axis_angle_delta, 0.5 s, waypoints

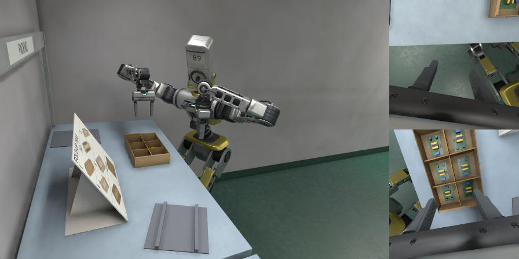R 336 -146 203, 8 15 -99, 87 -49 0, 70. L 340 220 211, 0 0 -100, -71 -71 0, 60. Base. Camera 1182 757 615, -77 -52 -36, -59 80 9

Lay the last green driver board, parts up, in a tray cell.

right position: -6.5 0.8 11.5; rotation: -0.98 -0.11 0.13 0.1
left position: 0.0 0.0 0.0; rotation: -0.59 -0.79 -0.16 0.1
